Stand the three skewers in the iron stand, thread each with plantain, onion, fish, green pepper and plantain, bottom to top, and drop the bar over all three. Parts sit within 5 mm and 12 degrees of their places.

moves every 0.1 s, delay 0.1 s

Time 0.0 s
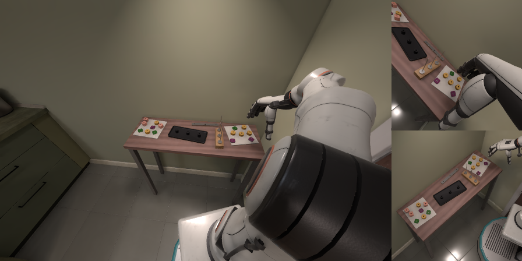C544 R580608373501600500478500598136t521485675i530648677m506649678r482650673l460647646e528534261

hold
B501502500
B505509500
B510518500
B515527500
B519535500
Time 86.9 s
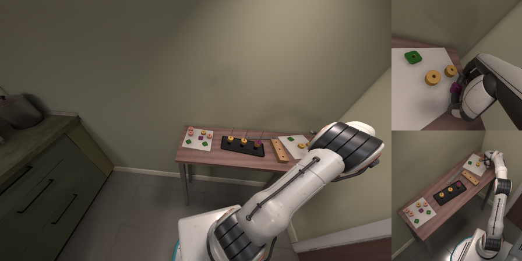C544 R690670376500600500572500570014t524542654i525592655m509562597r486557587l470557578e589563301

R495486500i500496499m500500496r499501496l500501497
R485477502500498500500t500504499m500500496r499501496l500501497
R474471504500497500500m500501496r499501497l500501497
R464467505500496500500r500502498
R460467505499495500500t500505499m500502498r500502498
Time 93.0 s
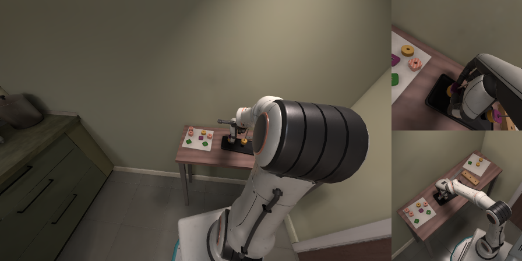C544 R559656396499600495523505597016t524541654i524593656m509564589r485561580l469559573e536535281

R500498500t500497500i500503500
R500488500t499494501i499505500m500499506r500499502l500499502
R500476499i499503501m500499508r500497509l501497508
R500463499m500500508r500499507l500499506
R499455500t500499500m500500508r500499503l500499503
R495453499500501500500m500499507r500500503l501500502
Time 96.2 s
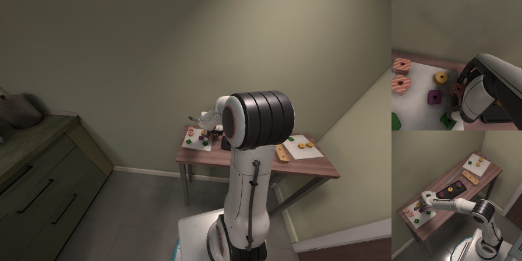C544 R526668410493600505557500582024t523535655i524598657m509561605r486557594l470555584e528539297

hold
hold
R502499499
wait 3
Rt501506500i501495500
Rt501511500i501489500
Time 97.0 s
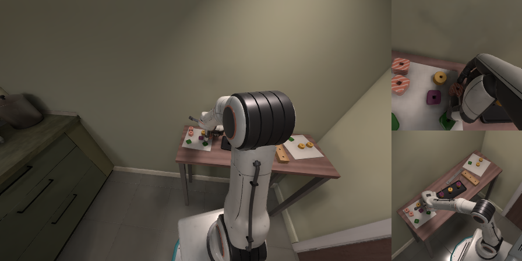C544 R526668410493600505557500582024t523535655i524598657m509561605r486557594l470555584e528539297

Rt500502500i500498499
Rt500502499i500498498m500500497r500500497l500500498
Rt500503498i500497497m500499495r500500496l501500496
Ri501496499r500500496l501501496
R501496499t501504499m500500495r500500496l501501496
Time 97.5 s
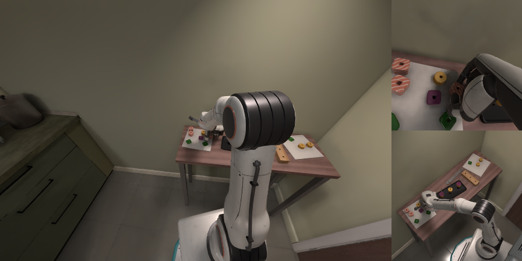C544 R526668410493600505557500582013t524542654i525592655m509561602r486557591l470556582e528539297

R501491499i501496499m500500495r500500496l501501496
R504483498500499500500m500500496r500501496
R509474496500497500500t500504499i500496499m500500496r500501496l500501497
R515466493500495500500i500496499m500500496r500501496l500501497
R520460491500493500500m500500496r500501496l500501497
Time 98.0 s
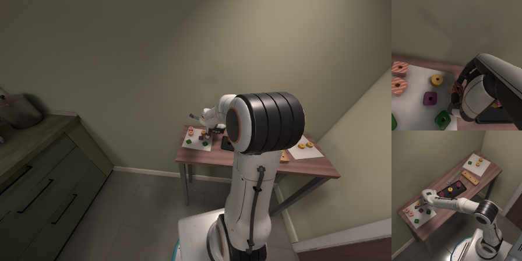C544 R528661409493600505555500583012t525543654i525591656m509561595r486558585l470557576e529537292

R523458489500492501500i501495499m500501497l500501497
R525458489500492501500t501504499m500502498r499502498l500501498
R526459489499491500500
R528460488499490499500t501505499m500502498r499502499
R530463487500490500500
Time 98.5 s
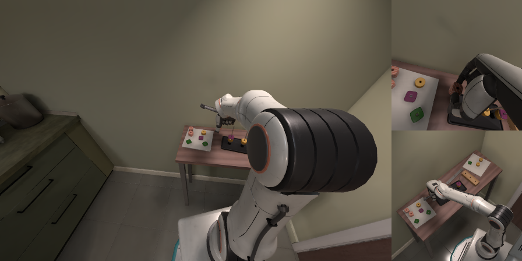C544 R540639404492600504542499591012t525543654i525590656m509563590r486560580l469559572e533534275

R531467487500490500500
R531474487499490500500
R528485488499490500500
R520495491500492500500
R510499496
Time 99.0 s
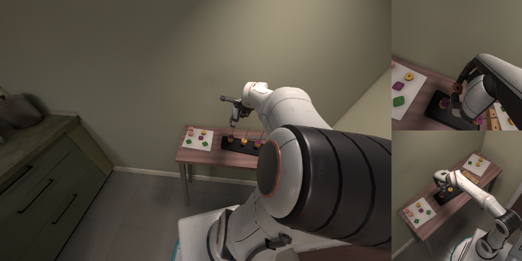C544 R557623398492600503525499597013t525543654i525590656m509564589r485560580l469559572e533533266

R503500499
R500500499499500499500
R500500499
hold
hold
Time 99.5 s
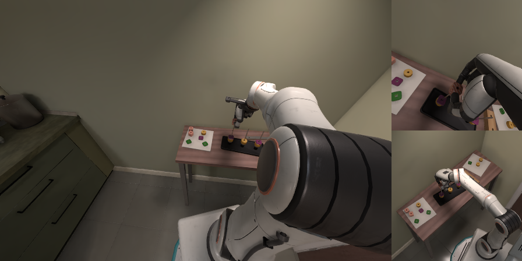C544 R559623397492600502522500598013t525543654i525590656m509564589r485560580l469559572e533533266

hold
R499500499
hold
hold
R500500500
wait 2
R500503499
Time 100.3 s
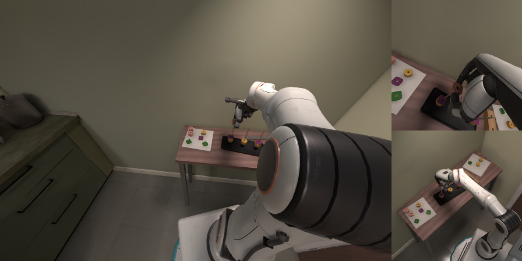C544 R559624397492600502522500598013t525543654i525590656m509564589r485560580l469559572e533533266

R501507499500500501500
R501510499
R500509499
R500509499
R500509499
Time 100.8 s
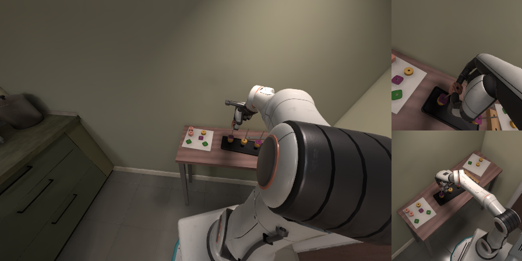C544 R559628396491600502522500598013t525543654i525590656m509564589r485560580l469559572e533533268

R500506499
hold
hold
Rt500502500i501497499
R500501499t500501500i500499500
Rt500499500i500501500
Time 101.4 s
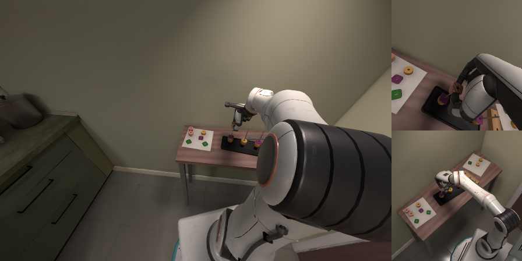C544 R559630397491600502522500598013t525543654i525590656m509564589r485560580l469559572e533533268

Rt500498500i500502500
R500500500t500498500i500502500
R500497500t500497500i500502500
R500487500501500499500t499495501i499505500m500499505r500499502l501498503
R500478499502500499500t499496500i499504500m500498510r501496505l500499505
R499482499m500497511r500498508l501496506
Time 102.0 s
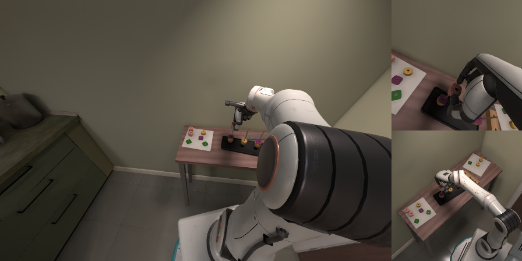C544 R559626397492600503522499598020t524538655i524595656m509563592r486559582l469558574e533533267

Rm500500508r500499505l501498507
Rm499500506r500500503l501499506
Rr500500503
Rt501504500i500497500m500500503r500500506l501500503
Rt501510500i501492500
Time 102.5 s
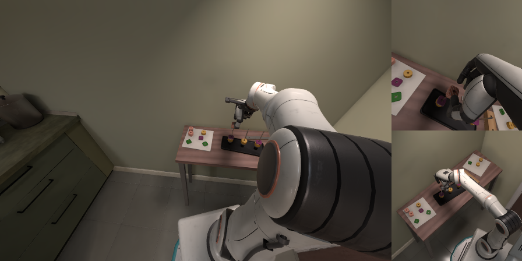C544 R559623397492600503522498598021t524536654i524597656m508561604r486557590l470555583e533533265

Rt500512500i501488500
Ri501494500
Ri500495500
Rt500494500i500498500r500500499
Rt501497499i501495498m500500497r500500497l500501497
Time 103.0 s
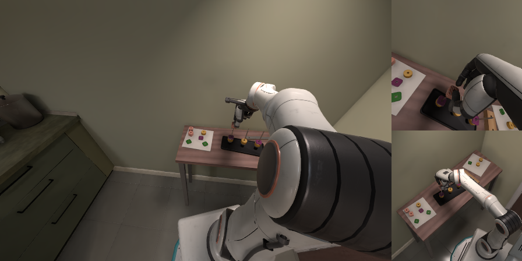C544 R559623397492600503522498598004t524549654i525586657m509562605r486557594l470555585e533533265

Rt500501500i500499500m500500501r500499500l500501500
Rt500502500i500499500m500500501r500500501l500500501
Rt500504499i500497499m500500499r500500499l501500499
Rt500500501i499500500m500500501r500500501l500500501
R500501499t500503500i500498500m499500500r500500499l501500500
R500503500t500501501i500501501m499501502r500500501l500500501
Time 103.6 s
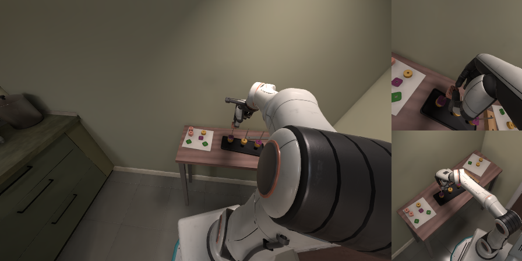C544 R559623397492600503522498598003t524548654i526583656m509561605r486557593l470556584e533533265

R500505500
R500506500i500501500
R500510499
R500515499
R500520499
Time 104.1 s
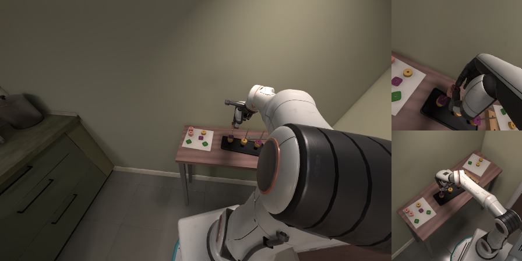C543 R559627397492600504522498598002t524550654i526584656m508562606r486557593l470556584e533533266

R500522499i499500501
R500521499
R500520499
R500513499i500501501
R500506499t500499502
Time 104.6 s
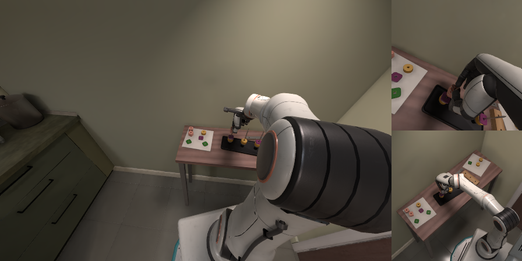C544 R559636397492600503522498598001t524550654i525583656m508562605r486557594l470556584e534533270

Rm499500500
Ri500501501
hold
R500506499
R500515499t500498501
R500523499
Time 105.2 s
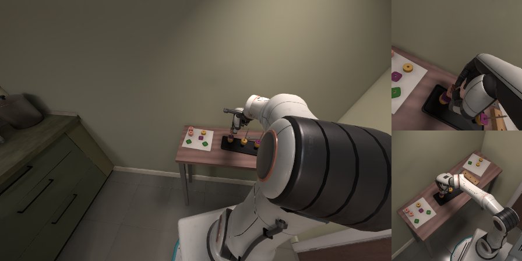C544 R559637397492600504522498598001t525550655i526584657m508562605r486557594l470556584e534533270

R500526500m499500500
R500524500
R500517499t499498502
R500510498
hold
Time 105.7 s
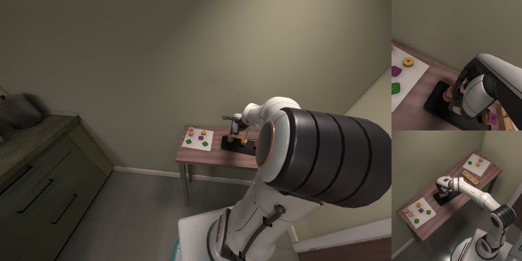C544 R559647397492600504522498598002t524550654i526584657m507562605r486557594l470556584e535534275

R500505499m499500500
hold
Rm499500500
R500501499t500492502i499506501m499500500
R500491499t499484503i497513500
R500477500t499478502i496520499m498500500
